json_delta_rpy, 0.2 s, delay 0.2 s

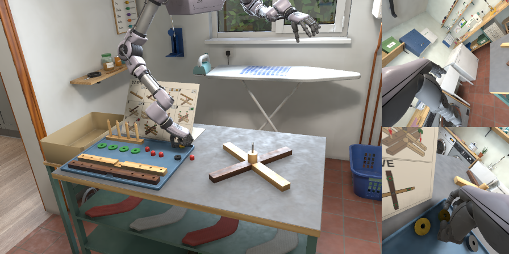R 163 -327 16, -1 0 -100, 73 69 0, 13, tips 15 25 108, 22 64 110, 5 44 70, -11 40 62, -27 37 56. L 419 318 436, 42 2 -91, -80 47 -36, 96, tips 15 12 123, 26 -105 124, 5 -106 125, -16 -106 122, -40 -102 103. Base. Camera 1113 -1188 691, -65 64 -41, 72 69 -7

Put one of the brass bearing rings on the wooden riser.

{"right": {"position": {"x": 35.7, "y": 7.8, "z": 22.8}, "rotation": {"roll": -0.1, "pitch": 0.0, "yaw": 0.8}, "grip": 0.00, "middle": {"middle_x": 0.0, "middle_y": 0.0, "middle_z": -1.9}, "ring": {"ring_x": 0.0, "ring_y": 1.0, "ring_z": -1.7}, "little": {"little_x": 0.0, "little_y": 1.0, "little_z": -1.9}}}
